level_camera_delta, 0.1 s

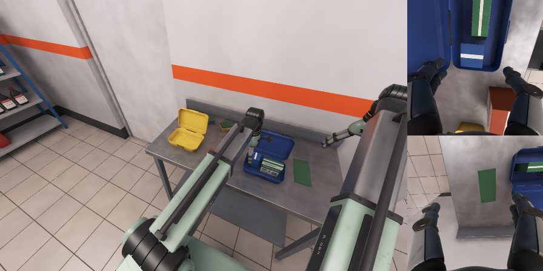R 586 477 419, 0 100 0, -90 0 43, 126, tips 0 -75 146, 12 74 147, -12 74 147. L 256 611 519, 19 98 3, -41 11 -90, 106, tips 0 61 146, 12 -61 147, -12 -61 147. Camera 729, 0 69 73, 100 0 0

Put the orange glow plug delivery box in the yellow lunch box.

R500500500500500500500 L435482494498499508508t500505500i500497500m500497500
